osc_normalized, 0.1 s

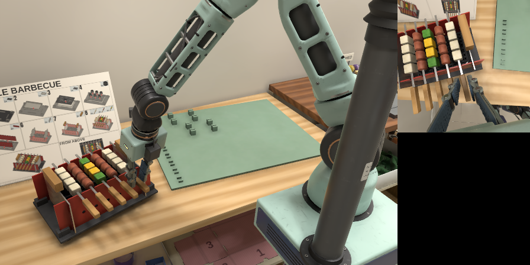R 372 356 973, 30 8 -95, 27 -96 0, 23. Base. Camera -366 534 1575, 76 -37 -53, -43 -90 1

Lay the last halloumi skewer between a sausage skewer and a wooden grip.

[0.000, 0.000, 0.059, 0.000, 0.000, 0.000, 0.66, 0.000, 0.000, 0.000]
